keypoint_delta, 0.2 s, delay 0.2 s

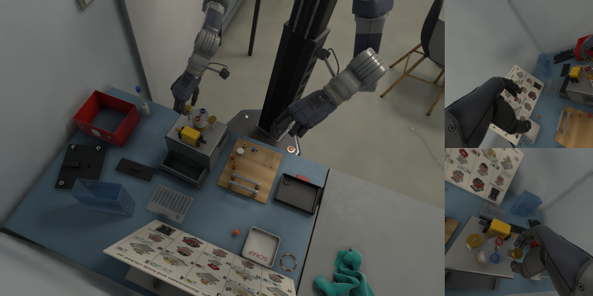R -90 845 625, 0 100 1, -67 1 -74, 31, tips 13 24 124, 24 70 126, 6 70 126, -10 41 60, -22 40 54. L 197 655 417, -23 97 -12, 85 26 45, 64, tips 15 -7 125, 24 -86 126, 7 -86 126, -10 -41 66, -21 -39 59. Base. Camera 1068, 3 88 48, 100 -4 0

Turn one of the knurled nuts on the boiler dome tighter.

R500500502475500507522499492t501501500i500499500m500499500r500499506l501500505 L500500500t500500500i500500500m500499500r500500499l500500500 B500500500
